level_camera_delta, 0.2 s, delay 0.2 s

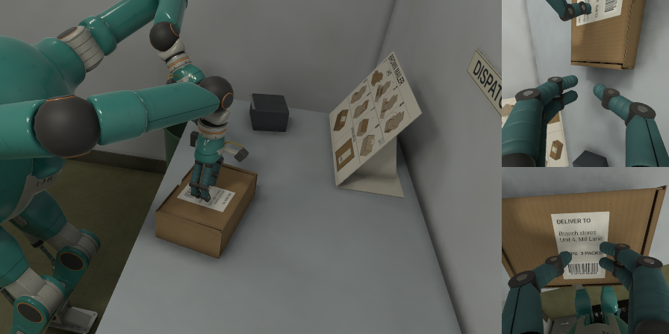R -23 632 790, 0 100 1, -34 1 -94, 36, tips 0 -27 146, 12 27 147, -12 26 146. L -35 566 970, 56 71 -42, -69 68 24, 20, tips 0 19 145, 12 -18 146, -12 -18 147. Base. Camera 1537, 7 58 81, 99 -12 0

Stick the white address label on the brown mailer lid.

R500517500500500500501t500500500i500500500m500500501 L505498509500500500501t500501500i500500500m500500500 B500500500
